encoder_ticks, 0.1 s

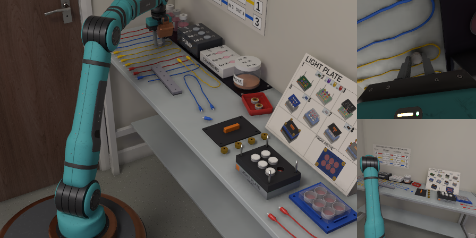R joints -49 26 75 0 79 138, 622 638 20, 0 0 -100, 100 1 0, 28. Base. Camera -118 -1504 1110, 30 77 -56, 93 -37 -2
1495,2342,2900,2050,2948,3615,28,0,0,2048

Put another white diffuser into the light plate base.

1495,2339,2888,2050,2964,3609,0,0,0,2048
